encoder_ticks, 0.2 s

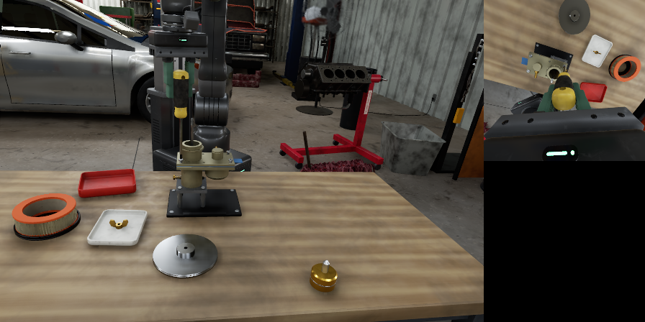R joints 47 17 74 0 89 -27, 311 -368 291, 1 0 -100, -35 -94 0, 31. Torso joints 385. Base. Camera 863 -846 439, -56 73 -39, 77 63 7
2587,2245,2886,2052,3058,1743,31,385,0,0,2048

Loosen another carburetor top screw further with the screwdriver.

2587,2251,2882,2047,3060,1407,22,385,0,0,2048
